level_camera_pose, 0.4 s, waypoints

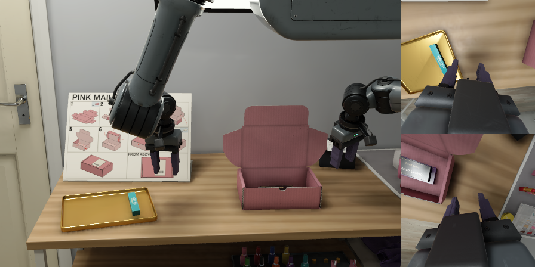R 414 520 1303, -1 95 31, 85 -16 50, 47. L -100 540 1282, 4 98 17, 98 -1 -22, 46. Base. Camera 655, 0 32 95, 100 0 0
R603630576499595531585484550047 L475635571504598517598499478046 B500500500

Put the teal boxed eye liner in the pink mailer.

L452639567496598517598500522046
